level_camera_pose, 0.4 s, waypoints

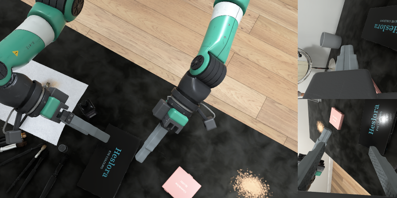R -120 694 107, 67 67 -32, -60 74 29, 80. L -13 722 59, -59 38 -71, -14 82 55, 0. Base. Camera 849, 1 97 26, 100 -1 0
R470674277567567468440574529080 L497680265441538429486582555000 B500500500

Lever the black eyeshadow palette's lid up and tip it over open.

R470687277 L497694265
